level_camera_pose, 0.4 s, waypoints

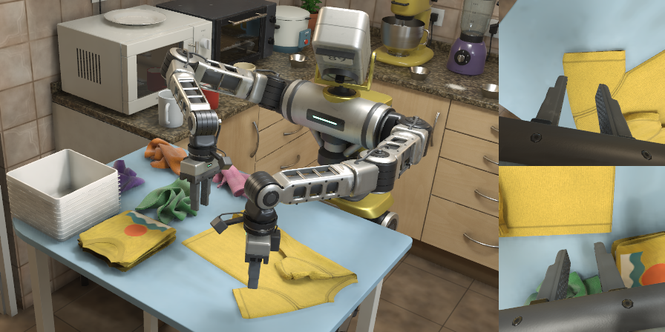R -75 811 1364, -1 99 -11, -54 -10 -84, 30. L 57 817 1085, -3 100 0, 2 0 100, 35. Base. Camera 906, 3 46 89, 100 -6 0
R481703591499599489446490416030 L514704521497600500502500600035 B500500500

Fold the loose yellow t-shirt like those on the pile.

R476708584500600499434499425030 L512710520491600497478501597027
